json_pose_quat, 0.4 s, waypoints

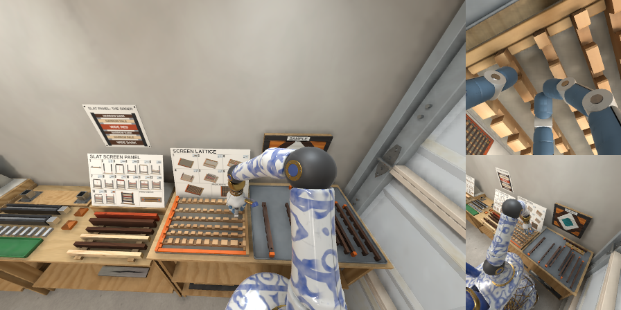R 470 158 73, -2 1 -100, -56 83 2, 19, tips 0 -35 146, 8 4 147, -7 4 147. Base. Camera 27 154 748, 80 3 -60, 4 -100 0
{"arm": {"position": [0.470, 0.158, 0.073], "rotation": [0.007, 0.295, -0.955, -0.006], "gripper": 0.019, "thumb": [0.000, -0.035, 0.146], "index": [0.008, 0.004, 0.147], "middle": [-0.007, 0.004, 0.147]}, "base": [0.000, 0.000, 0.000]}

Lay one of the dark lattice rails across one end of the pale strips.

{"arm": {"position": [0.462, 0.042, 0.062], "rotation": [0.004, 0.050, -0.999, -0.002], "gripper": 0.018, "thumb": [0.000, -0.036, 0.146], "index": [0.007, 0.004, 0.147]}}
